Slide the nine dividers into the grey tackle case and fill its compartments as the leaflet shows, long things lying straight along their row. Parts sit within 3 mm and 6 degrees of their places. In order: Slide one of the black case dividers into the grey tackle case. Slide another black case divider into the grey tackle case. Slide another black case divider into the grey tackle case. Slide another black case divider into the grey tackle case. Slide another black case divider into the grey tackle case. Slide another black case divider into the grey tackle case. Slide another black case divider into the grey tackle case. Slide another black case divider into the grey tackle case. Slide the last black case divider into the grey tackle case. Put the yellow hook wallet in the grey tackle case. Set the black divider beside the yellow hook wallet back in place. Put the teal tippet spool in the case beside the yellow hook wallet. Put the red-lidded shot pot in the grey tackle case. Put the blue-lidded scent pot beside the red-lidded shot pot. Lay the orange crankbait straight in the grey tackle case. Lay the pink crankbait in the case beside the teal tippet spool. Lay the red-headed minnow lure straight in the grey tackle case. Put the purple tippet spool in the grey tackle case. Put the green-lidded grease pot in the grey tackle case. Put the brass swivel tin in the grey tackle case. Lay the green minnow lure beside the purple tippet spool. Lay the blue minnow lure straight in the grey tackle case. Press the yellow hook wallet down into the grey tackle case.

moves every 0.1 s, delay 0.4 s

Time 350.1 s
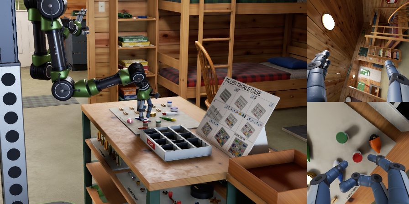C515 R490664793499600497448497415020t500468645i512531646m488478597e397625774 L394570991535471589510596527126t500575645i512426647m488426647e349625876

hold
hold
Rt500504501i500497501
Rt500503501i500498501
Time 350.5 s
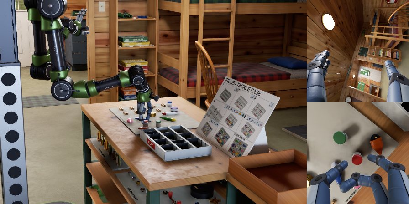C515 R490667792499600497448497414020t500468645i512531646m488478597e397625774 L394570991535471589510596527126t500575645i512426647m488426647e349625876

Rt500504501i500498501
Rt500505500i500497501
Rt500505500i500497500
Rt500505500i500496500
Rt500505500i500496500
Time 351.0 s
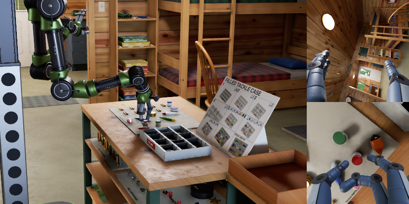C515 R490667792499600497448497415017t500470646i512530647m488478597e397625774 L394570991535471589510596527126t500575645i512426647m488426647e349625876

Rt500506499i500496500
Ri500496500
Ri500496499
Ri500496500
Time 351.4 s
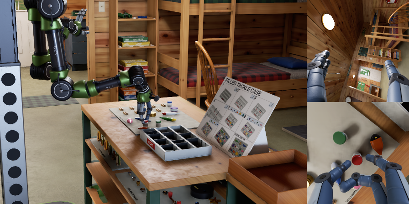C515 R490667792499600497448497415010t500475646i512527648m488478597e397625774 L394570991535471589510596527126t500575645i512426647m488426647e349625876

Ri500496499
Ri500496500
Ri500496499
Ri500495499
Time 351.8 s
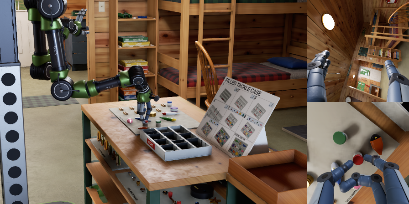C515 R490667792499600497448497415003t500481645i512522647m488478597e397625774 L394570991535471589510596527126t500575645i512426647m488426647e349625876

Ri500495498
Rt500502500i500495498
Ri500495499
Rt500503500
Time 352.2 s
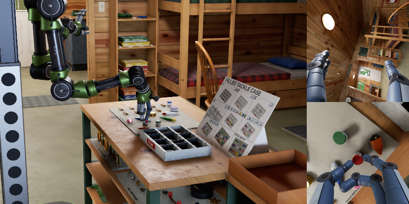C515 R490667792499600497448497415001t500481645i512519647m488478597e397625774 L394570991535471589510596527126t500575645i512426647m488426647e349625876

R499498500
R499496500
R499492500
R500487500
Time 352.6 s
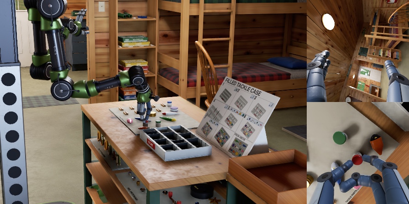C515 R490667792499600497448497415001t500480646i512518647m488478597e397625774 L394570991535471589510596527126t500575645i512426647m488426647e349625876

R500482500
R499476499
R500474494499503500500
R501476483499507500500
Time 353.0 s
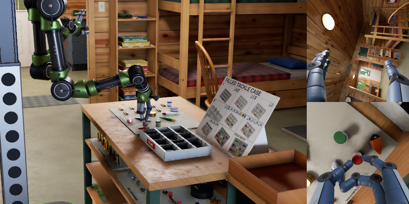C515 R490666793499600497448497415001t500480646i512518647m488478597e397625774 L394570991535471589510596527126t500575645i512426647m488426647e349625876

R504481466500514500500
R507486447500522500500
R509491433500528500500
R510496426500531500500
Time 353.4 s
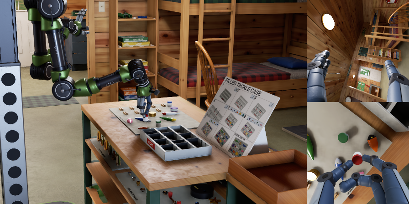C515 R490658792499600497447497415001t500480646i512518647m488478597e398625774 L394570991535471589510596527126t500575645i512426647m488426647e349625876

R509501429500530500500
R508507439499526500500
R506508456499519500500
R503507475499511500500
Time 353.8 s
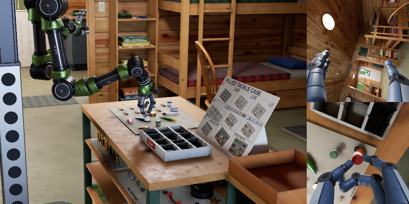C515 R493654776498600497429497430001t500480646i512518647m488478597e399625772 L394570991535471589510596527126t500575645i512426647m488426647e349625876

R501503489
hold
hold
hold
